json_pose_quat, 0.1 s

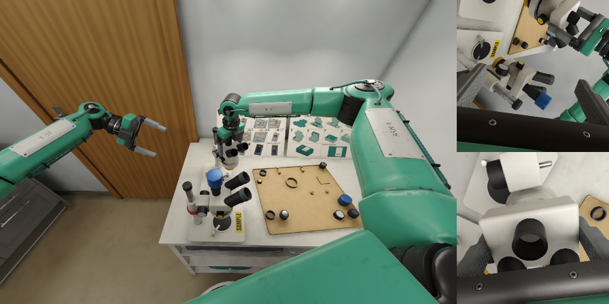R 628 -191 234, 3 1 -100, 37 -93 1, 98. L 646 95 327, -29 -81 -50, 9 -55 83, 110. Base. Camera 138 -26 690, 70 -22 -68, -30 -95 0
{"right": {"position": [0.628, -0.191, 0.234], "rotation": [0.000, -0.982, -0.186, -0.016], "gripper": 0.098}, "left": {"position": [0.646, 0.095, 0.327], "rotation": [0.475, 0.866, -0.032, -0.152], "gripper": 0.110}, "base": [0.000, 0.000, 0.000]}

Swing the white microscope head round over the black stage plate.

{"right": {"position": [0.624, -0.179, 0.238], "rotation": [0.003, -0.991, -0.134, -0.017], "gripper": 0.088}, "left": {"position": [0.646, 0.096, 0.327], "rotation": [0.476, 0.866, -0.032, -0.152]}}
